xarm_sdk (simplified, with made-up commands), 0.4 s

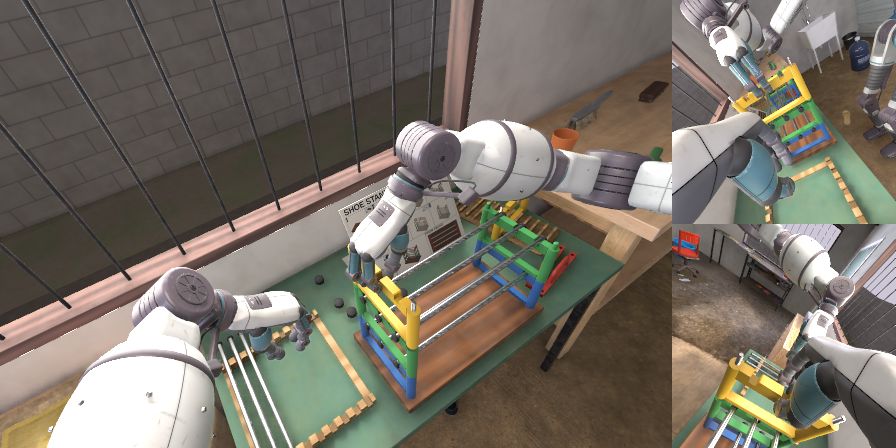R 566 214 385, -1 4 -100, 0 100 4, 12, tips 22 41 153, 34 74 155, 9 74 154. L 585 421 317, 0 0 -100, -9 100 0, 18, tips 21 -38 153, 33 -77 155, 9 -77 155. Base. Camera 211 444 918, 68 -30 -67, -51 -85 -13
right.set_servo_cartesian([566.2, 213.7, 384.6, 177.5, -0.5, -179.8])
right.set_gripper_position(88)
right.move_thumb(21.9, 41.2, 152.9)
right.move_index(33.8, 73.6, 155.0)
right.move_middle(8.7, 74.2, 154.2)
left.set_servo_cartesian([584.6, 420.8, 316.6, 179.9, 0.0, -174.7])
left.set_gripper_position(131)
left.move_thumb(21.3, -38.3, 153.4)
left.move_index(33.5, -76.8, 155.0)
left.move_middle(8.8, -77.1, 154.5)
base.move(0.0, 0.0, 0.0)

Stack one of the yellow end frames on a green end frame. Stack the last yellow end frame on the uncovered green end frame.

right.set_servo_cartesian([566.0, 213.6, 373.5, 177.5, -0.5, -179.9])
right.set_gripper_position(0)
right.move_thumb(23.6, 52.3, 149.8)
right.move_index(32.6, 66.9, 152.9)
right.move_middle(9.0, 70.2, 152.6)
left.set_servo_cartesian([584.6, 420.9, 316.5, 179.9, 0.0, -174.6])
left.set_gripper_position(132)
left.move_thumb(21.2, -38.5, 153.4)
left.move_middle(8.8, -76.8, 154.5)
base.move(0.0, 0.1, 0.0)
